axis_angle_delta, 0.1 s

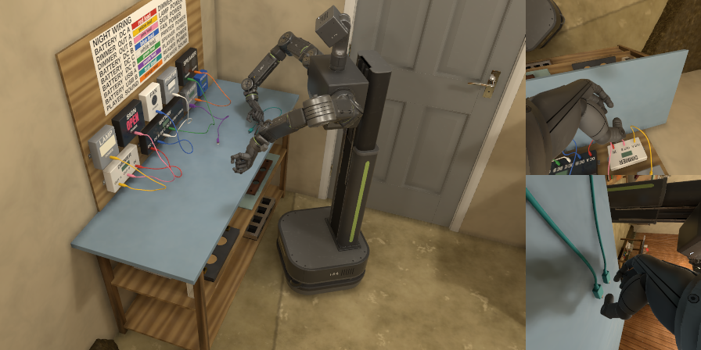R 334 -321 794, 49 53 -70, -74 67 -2, 15, tips 14 20 91, 14 59 91, 5 37 62, -8 34 56, -18 33 50. L 525 246 993, 98 8 -19, 19 1 98, 12, tips 14 -22 91, 14 -57 91, 5 -36 62, -8 -34 56, -18 -33 50. Base. Camera 714 1647 2120, -17 -75 -64, -98 20 3

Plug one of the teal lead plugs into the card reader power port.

right position: 0.4 -0.1 -2.4; rotation: 0.01 0.02 1.00 3.5; gripper: 1.5; thumb: 0.0 0.0 0.0; index: -0.1 0.0 0.0; middle: 0.0 0.0 0.0; ring: 0.0 0.0 0.0; little: -0.1 0.0 0.0
left position: 0.0 0.0 0.0; rotation: 0.34 -0.94 0.02 0.1; gripper: 1.2; thumb: 0.0 -0.1 0.0; index: 0.0 0.0 0.0; middle: 0.0 0.0 0.0; ring: 0.0 0.0 0.0; little: 0.0 0.0 0.0
base: 0.0 0.0 0.0
